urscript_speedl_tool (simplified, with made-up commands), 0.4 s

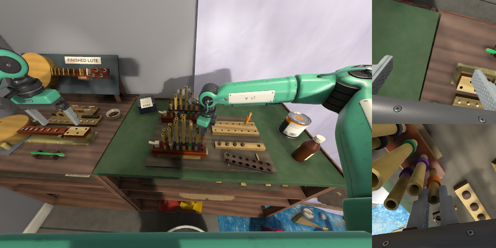R 89 459 414, 0 100 0, 46 -1 89, 14. L -468 320 341, 0 100 0, -100 0 -1, 110. Base. Camera 1520, 0 70 72, 100 0 0

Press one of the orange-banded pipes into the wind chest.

right: speedl(in_tool([0.000, -0.001, 0.015, 0.00, 0.00, 0.00]), a=5)
right: rq_move(255)
left: speedl(in_tool([0.000, 0.000, 0.000, 0.00, 0.00, 0.00]), a=5)
left: rq_move(0)
set_base([0.000, 0.000, 0.000])
